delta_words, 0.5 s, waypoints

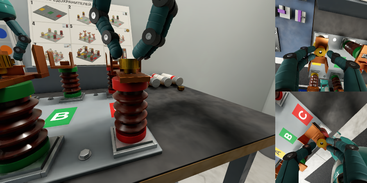R -12 -15 159, -1 100 2, 88 1 -47, 25, tips 0 -22 145, 12 20 146, -12 21 147. L -361 -9 311, 1 100 -1, 91 -1 41, 29, tips 0 23 146, 12 -22 146, -12 -23 147. Base. Camera 143, 0 29 96, 100 0 0

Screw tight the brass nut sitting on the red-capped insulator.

R down 6 near 1 ccw 55 tipright 1 close 7t500504501i500498501m500497500 L right 0 close 1t500499499i500500500m500500500 B500500500
